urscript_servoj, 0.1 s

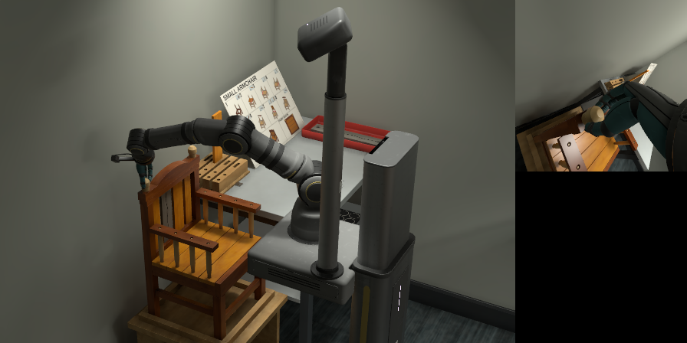R joints -33 49 -27 65 -17 63 87, 608 66 527, 0 1 -100, 43 -90 -1, 30, tips 14 16 105, 17 59 105, 3 59 105. Torso joints 569. Base. Camera -819 1865 1782, 44 -76 -47, -87 -50 0
servoj([-0.5761, 0.8573, -0.4790, 1.1337, -0.3007, 1.1014, 1.5195])
rq_move(159)
set_thumb([0.014, 0.016, 0.105])
set_index([0.017, 0.059, 0.105])
set_middle([0.003, 0.059, 0.105])
set_torso([0.569])
set_base([0.000, 0.000, 0.0000])

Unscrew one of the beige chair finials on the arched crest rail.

servoj([-0.4994, 1.0947, -0.5027, 0.7110, -0.1956, 1.5067, 1.7546])
rq_move(158)
set_thumb([0.013, 0.017, 0.105])
set_index([0.018, 0.059, 0.105])
set_middle([0.003, 0.060, 0.105])
set_base([0.000, 0.000, 0.0002])
